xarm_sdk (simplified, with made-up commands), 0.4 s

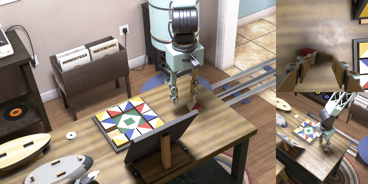R 690 -422 72, 0 -1 -100, -22 -98 1, 60. Camera 1565 -1041 944, -71 34 -61, 49 87 -9
arm.set_servo_cartesian([689.8, -422.4, 71.7, 179.4, 0.1, -12.6])
arm.set_gripper_position(289)

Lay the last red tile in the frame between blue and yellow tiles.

arm.set_servo_cartesian([700.7, -380.5, 58.7, 180.0, 0.3, -16.8])
